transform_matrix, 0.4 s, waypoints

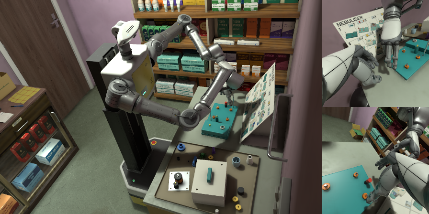R 551 186 83, 0 0 -100, -54 84 0, 101, tips 9 -9 133, 24 111 135, 6 105 136, -11 44 71. L 529 300 108, -1 -38 -93, -94 31 -11, 32, tips 15 -27 134, 25 -74 136, 7 -75 135, -11 -43 71. Base. Camera 832 -1061 1168, -39 65 -65, 91 37 -18
right matrix: -0.842 -0.539 0.002 0.551 -0.539 0.842 -0.002 0.186 0.000 -0.003 -1.000 0.083; gripper: 0.101; thumb: 0.009 -0.009 0.133; index: 0.024 0.111 0.135; middle: 0.006 0.105 0.136; ring: -0.011 0.044 0.071
left matrix: -0.333 -0.943 -0.014 0.529 -0.872 0.313 -0.376 0.300 0.359 -0.113 -0.926 0.108; gripper: 0.032; thumb: 0.015 -0.027 0.134; index: 0.025 -0.074 0.136; middle: 0.007 -0.075 0.135; ring: -0.011 -0.043 0.071
base: 0.000 0.000 0.000

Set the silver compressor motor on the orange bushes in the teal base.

right matrix: -0.842 -0.539 0.002 0.546 -0.539 0.842 -0.002 0.182 -0.001 -0.003 -1.000 0.089; gripper: 0.094; thumb: 0.010 -0.002 0.134; index: 0.026 0.106 0.136; middle: 0.007 0.104 0.136
left gripper: 0.031; index: 0.026 -0.075 0.135
